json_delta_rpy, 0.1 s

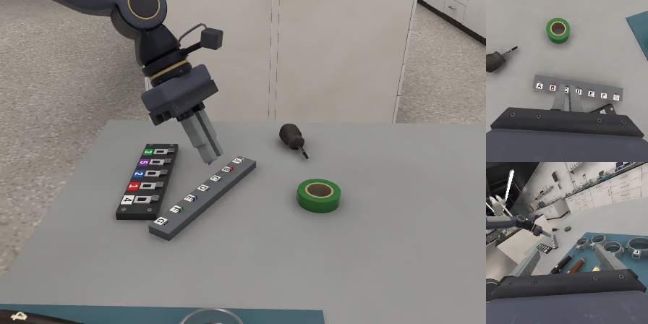R 385 -39 190, 47 86 -19, 79 -50 -36, 110. L 455 469 56, 48 -14 -87, -26 -97 1, 8. Camera 633 -112 383, -19 85 -49, 98 22 0

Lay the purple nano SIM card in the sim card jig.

{"left": {"position": {"x": -11.2, "y": 2.6, "z": 0.8}, "rotation": {"roll": 0.2, "pitch": 1.6, "yaw": 3.4}, "grip": 0.08}}
